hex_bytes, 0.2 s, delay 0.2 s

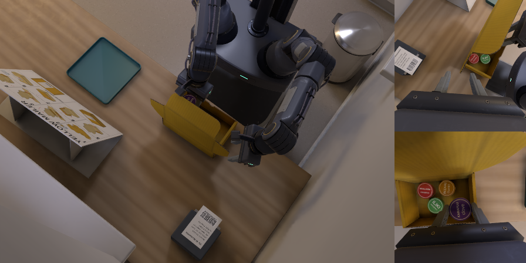R 46 1412 585, -16 97 -20, -82 -1 58, 53. L 181 1304 383, -41 90 11, 21 -2 98, 46. Base. Camera 1513, 5 95 32, 100 -5 0

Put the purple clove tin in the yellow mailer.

7B180391680D7F6805A1C800800800800800800951800800800
